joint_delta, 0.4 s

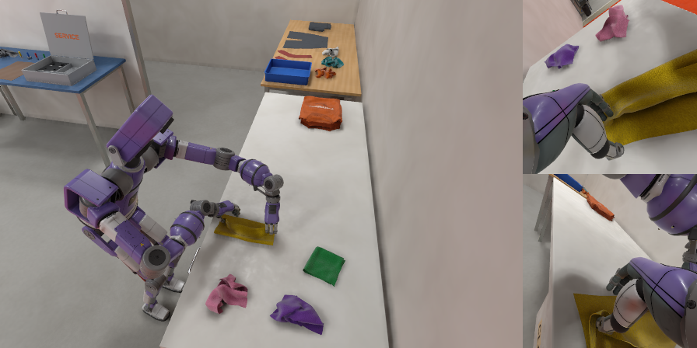R joints 96 19 -89 110 -144 50 -140, 434 153 830, 10 18 -98, 47 86 21, 50, tips 15 14 124, 21 80 126, 4 80 125, -13 80 121. L joints 99 28 -61 55 83 -77 -51, 634 172 831, -7 20 -98, -32 92 21, 51, tips 15 -14 124, 21 -80 126, 4 -80 125, -13 -80 121. Torso joints 371. Base. Camera 897 -719 1956, -24 71 -66, 94 34 2

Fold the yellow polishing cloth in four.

R499493500497498503502500t500500500i500500499m500500501r500500500 L500503502498501498495501t500500500i500500500m500500500r500500501
